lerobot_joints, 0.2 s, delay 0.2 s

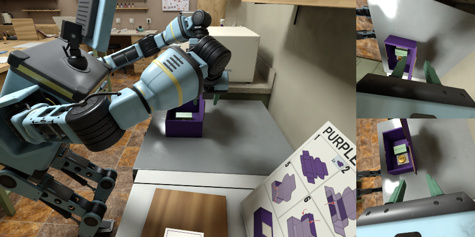R joints 143 36 -84 67 -56 89 -50, 619 -174 200, 3 56 -83, 100 -4 1, 53. L joints 143 24 -76 49 108 -108 -58, 637 192 214, -1 -33 -94, 100 -4 0, 45. Torso joints 280. Base. Camera 531 -835 491, 0 88 -48, 100 0 0
{"right_j1.pos": 143.0, "right_j2.pos": 35.7, "right_j3.pos": -83.9, "right_j4.pos": 66.5, "right_j5.pos": -55.6, "right_j6.pos": 89.1, "right_j7.pos": -49.8, "right_grip.pos": 48, "left_j1.pos": 143.2, "left_j2.pos": 23.9, "left_j3.pos": -76.1, "left_j4.pos": 49.4, "left_j5.pos": 107.6, "left_j6.pos": -107.6, "left_j7.pos": -58.1, "left_grip.pos": 41, "t1.pos": 280.1, "forward.pos": 0.0, "left.pos": 0.0, "turn_left.pos": 0.0}

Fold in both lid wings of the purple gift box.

{"right_j1.pos": 139.3, "right_j2.pos": 34.6, "right_j3.pos": -86.5, "right_j4.pos": 71.6, "right_j5.pos": -57.1, "right_j6.pos": 81.6, "right_j7.pos": -47.6, "right_grip.pos": 48, "left_j1.pos": 138.0, "left_j2.pos": 26.0, "left_j3.pos": -78.1, "left_j4.pos": 57.8, "left_j5.pos": 107.4, "left_j6.pos": -101.1, "left_j7.pos": -55.2, "left_grip.pos": 41, "t1.pos": 280.6, "forward.pos": 0.0, "left.pos": 0.1, "turn_left.pos": 0.0}
